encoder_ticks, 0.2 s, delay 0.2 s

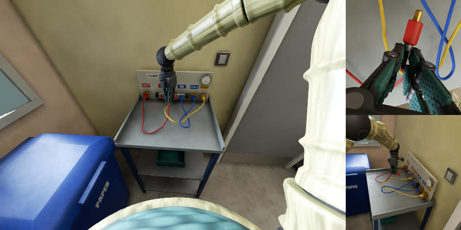R joints 142 13 38 100 -42 -61 94, 724 -31 162, 5 -6 -100, -70 -71 1, 11. Torso joints 555. Base. Head -4 40. Camera 135 -7 533, 76 -5 -65, -7 -100 0
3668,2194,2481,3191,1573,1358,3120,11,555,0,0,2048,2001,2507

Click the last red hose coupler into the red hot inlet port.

3549,2168,2539,3081,1488,1359,2866,0,556,0,0,2048,2003,2507
